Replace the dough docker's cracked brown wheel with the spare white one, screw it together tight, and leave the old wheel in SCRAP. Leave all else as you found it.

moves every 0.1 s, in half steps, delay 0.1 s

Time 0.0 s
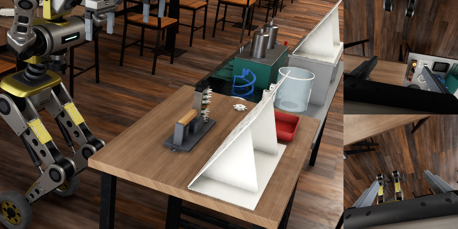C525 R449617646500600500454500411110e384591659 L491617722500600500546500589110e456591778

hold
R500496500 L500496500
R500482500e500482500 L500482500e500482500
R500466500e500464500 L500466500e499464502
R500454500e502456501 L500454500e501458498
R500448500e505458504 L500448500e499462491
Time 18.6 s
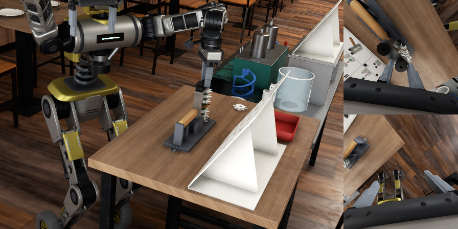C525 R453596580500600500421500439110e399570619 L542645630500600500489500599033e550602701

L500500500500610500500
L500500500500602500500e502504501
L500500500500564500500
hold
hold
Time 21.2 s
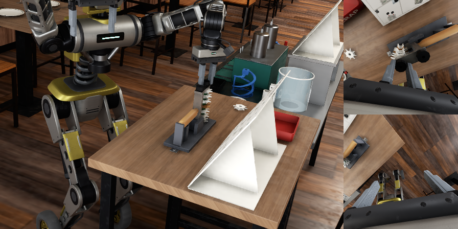C525 R453596580500600500421500439110e399570619 L542645630500600500417500445026e547595702

L501500498499390502500
L500500500498390499500
L500500500500390500500
L500500500499390502500e486478503
L500500500500390500500
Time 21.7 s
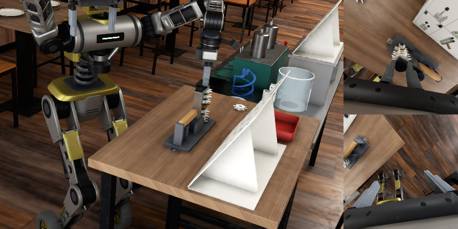C525 R453596580500600500421500439110e399570619 L542645630500600500506500400026e544591702

L500500500500390500500
L502500501500390500500
L502500501500398500510
L500500500500436500506
hold
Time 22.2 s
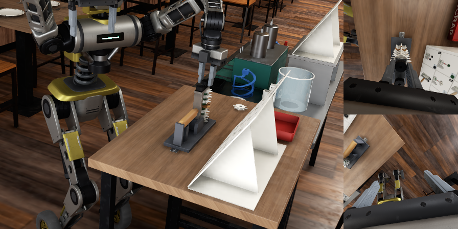C525 R453596580500600500421500439110e399570619 L542645630500600500589500454037e540585702

hold
hold
hold
L500500500500544500500
L500500500500590500500
L502500501500604500500
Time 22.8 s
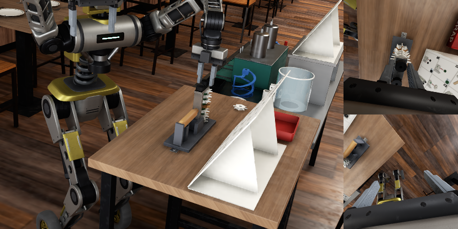C525 R453596580500600500421500439110e399570619 L542645630500600500587500450032e540585702

L502502501500606500500
L500500500498606499500e510512502
L500500500498606499500
L498500499500606500500
L500502500500606500500
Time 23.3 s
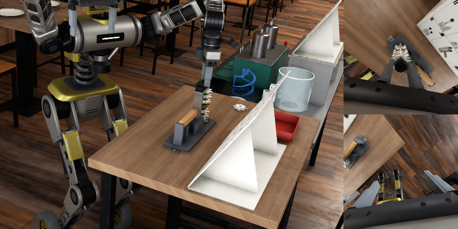C525 R453596580500600500421500439110e399570619 L542645630500600500505500400032e544590702

L502500501500606500500
L500500500500606500500
L498500499498606499500
L500500500498606499500e504506500
L502500501501606498500
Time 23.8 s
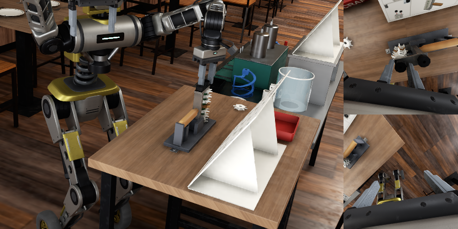C525 R453596580500600500421500439110e399570619 L542645630499600500418499443032e547595702

L500500500501606498500
L500500500500604500500
L500500500500604500500
L500500500500606500500
L500500500500606500500
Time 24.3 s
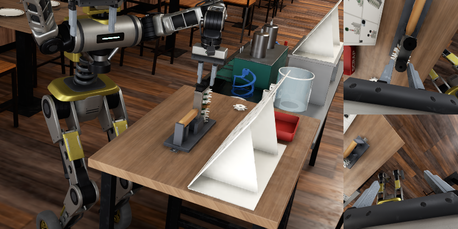C525 R453596580500600500421500439110e399570619 L542645630500600500408500539032e549599701

L500500500500606500500
L500500500500606500500e503508499
L500500500500606500500
L500500500500606500500
L500502500500606500500
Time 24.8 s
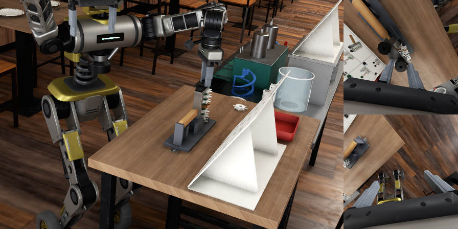C525 R453596580500600500421500439110e399570619 L542645630500600500484500599032e550602701

L500502500500606500500
L500500500500606500500e501504498
L500500500500606500500
L500498500500606500500
L500500500501598498500
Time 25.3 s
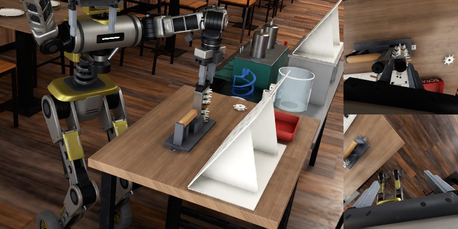C525 R453596580500600500421500439110e399570619 L542645630499600500575501566032e551605700

L500500500500560500500
L500500500500522500500
L500500500
L500500500500500500481
L500500500500498500500
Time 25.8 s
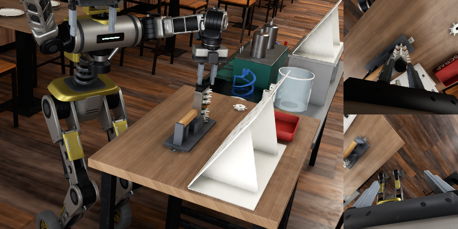C525 R453596580500600500421500439110e399570619 L542645630500600500597500523032e551607700

hold
hold
hold
hold
L500500500500492500500
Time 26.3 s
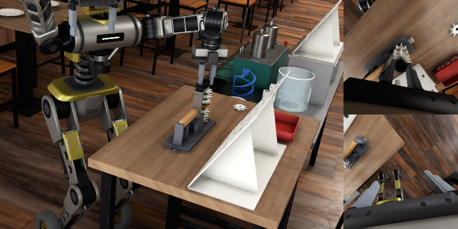C525 R453596580500600500421500439110e399570619 L542645630500600500597500524026e551607700

L500500500500456500500
L501500498500416500500
L501500498500398500500e497486503
L500500500500394500500
L500500500500394500500
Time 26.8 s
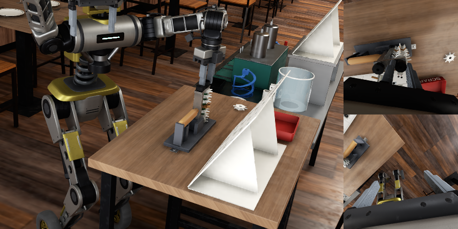C525 R453596580500600500421500439110e399570619 L542645630500600500564500577026e551605700

L500500500500394500500
L500500500500394500500
L500500500500394500500e494484504
L500500500500394500500
L500500500500394500500
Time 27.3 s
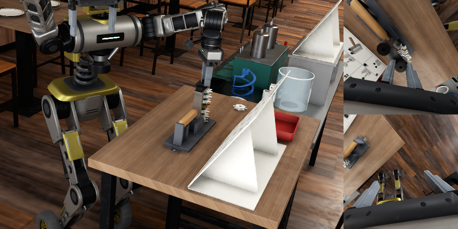C525 R453596580500600500421500439110e399570619 L542645630500600500469500595026e550602701

L500500500500394500500
L500500500500394500500
L500500500500394500500
L500500500500394500500e494482504
L500500500500394500500
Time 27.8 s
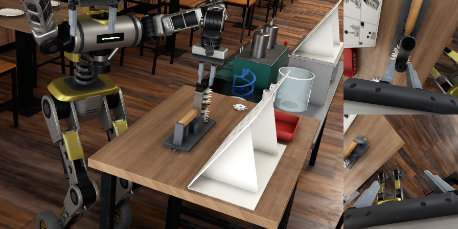C525 R453596580500600500421500439110e399570619 L542645630500600500403500524026e549599701

L500500500500394500500
L500500500500394500500
L500500500500394500500e490482502
L500500500500394500500
L500500500500394500500
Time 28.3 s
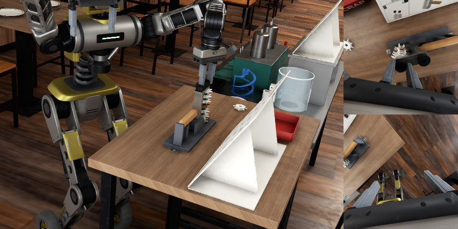C525 R453596580500600500421500439110e399570619 L542645630500600500428500431026e547595702

L500500500500394500500
L500500500500394500500
L500500500500394500500e487480501
L500500500500394500500
L500500500500394500500
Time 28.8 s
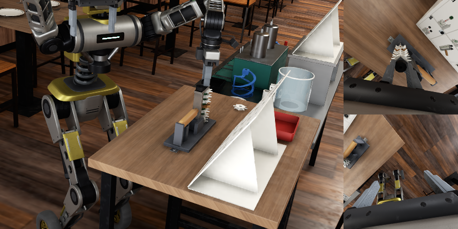C525 R453596580500600500421500439110e399570619 L542645630500600500520500402026e544590702

L500500500500394500500
L500500500500394500500
L501500498500402500510
L501500498500438500506
hold
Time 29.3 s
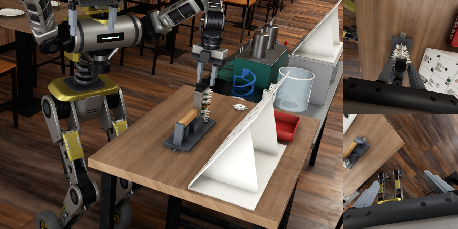C525 R453596580500600500421500439110e399570619 L543645630500600500591500459036e541586702

hold
hold
hold
L500500500500544500500
L499500502500590500500e510510502
L500500500500606500500
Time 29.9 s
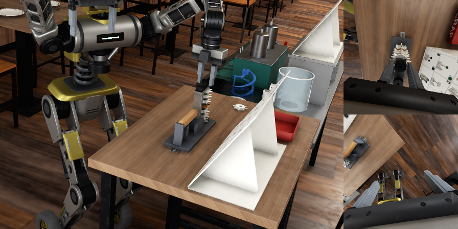C525 R453596580500600500421500439110e399570619 L542645630500600500582500442032e541586702

L498500499500606500500
L500500500500606500500
L502500501500606500500
L500500500498606499500
L500500500498604499500
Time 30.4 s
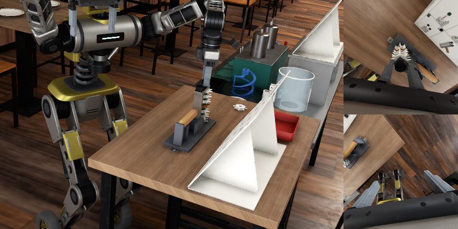C525 R453596580500600500421500439110e399570619 L542645630499600500494500400032e545591702

L500502500500604500500e507512499
L500500500500606500500
L498500499500606500500
L500500500500606500500
L500500500500606500500
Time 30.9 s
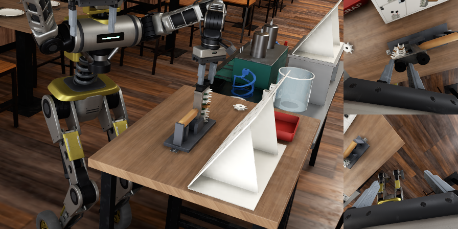C525 R453596580500600500421500439110e399570619 L542645630499600500413499451032e547595702

L500500500498606499500
L500500500498606499500e504508500
L500500500500606500500
L500500500501606498500
L500502500500606500500
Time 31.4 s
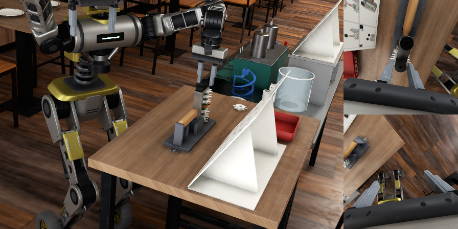C525 R453596580500600500421500439110e399570619 L542645630500600500412500548032e549599701

L500500500500606500500
L500500500500606500500
L500500500500606500500e503508499
L500500500500606500500
L500500500500606500500
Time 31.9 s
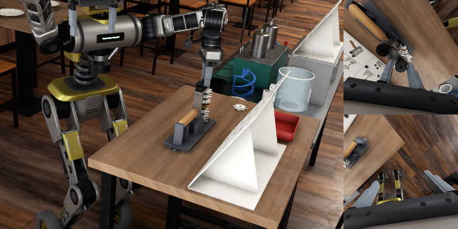C525 R453596580500600500421500439110e399570619 L542645630500600500495500600032e550602701

L500502500500606500500
L500500500500604500500
L500500500500606500500e501504498
L500500500500606500500
L500500500500598500500
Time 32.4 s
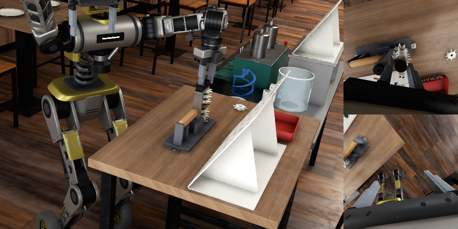C525 R453596580500600500421500439110e399570619 L542645630499600500582500558032e551605700

L500500500500562500500
hold
hold
L500500500500500500481
hold
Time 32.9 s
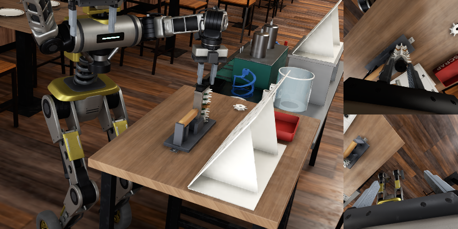C525 R453596580500600500421500439110e399570619 L542645630499600500597501524032e551606700

hold
hold
L500500500500492500500
L500500500500456500500
L500500500500418500500
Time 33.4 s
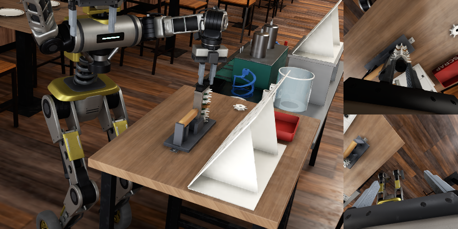C525 R453596580500600500421500439110e399570619 L542645630499600500595501530026e551606700

L500500500500402500500
L500500500500398500500e497486503
L500500500500398500500
L500500500500398500500
L500500500500398500500
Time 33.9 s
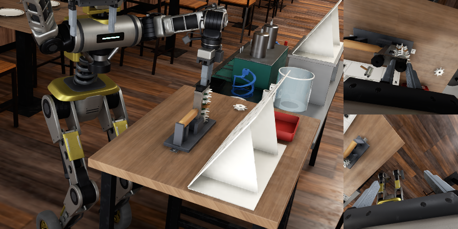C525 R453596580500600500421500439110e399570619 L542645630500600500532500595026e551604700

L500500500500398500500
L501500498500398500500e494484504
L501500498500398500500
L500500500500398500500
L500500500500398500500
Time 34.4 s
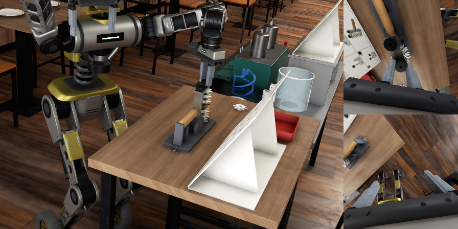C525 R453596580500600500421500439110e399570619 L542645630500600500440500580026e550601701

L500500500500398500500
L501500498500400500500
L501500498500400500500e492482503
L500500500500398500500
L498500499500398500500
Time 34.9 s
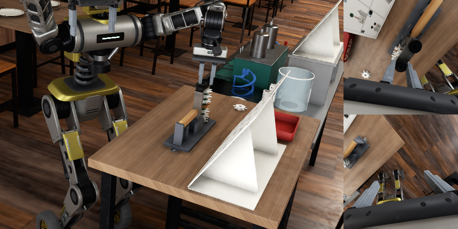C525 R453596580500600500421500439110e399570619 L542645630500600500400500496026e548598701

L500500500500398500500
L501500498500398500500
L501500498500398500500
L500500500498398499500e490480504
L500500500498398499500
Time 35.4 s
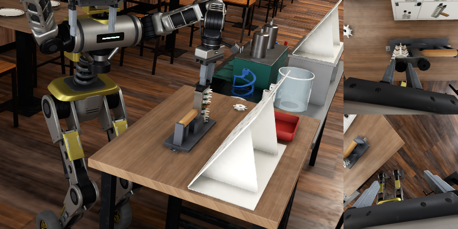C525 R453596580500600500421500439110e399570619 L542645630500600500447500415026e547594702

L500500500500398500500
L501500498499398502500
L501500498499398502500
L500500500500406500500
L500496500500442500500
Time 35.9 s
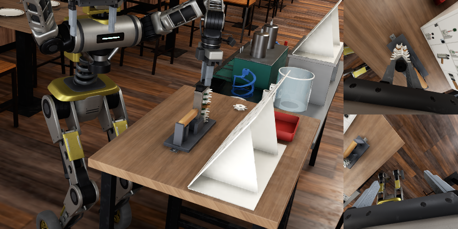C525 R453596580500600500421500439110e399570619 L542645630499600500539500408026e544590702

L500494500500480500500
L500494500
L500494500
hold
hold
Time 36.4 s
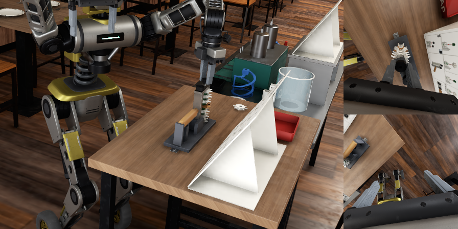C525 R453596580500600500421500439110e399570619 L542643630500600500554500416026e543588702

hold
L500490500
L497476501500504500500e489486500
L488462497500530500500
L475456492500558500500
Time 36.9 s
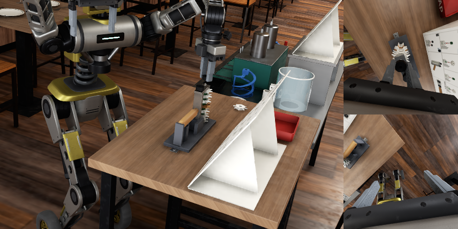C525 R453596580500600500421500439110e399570619 L542640630500600500551500414026e542587702

L451474482500574500500
L427500473500582500500
L405518467501590498500
L396528463498598499500
L403542468500602500500
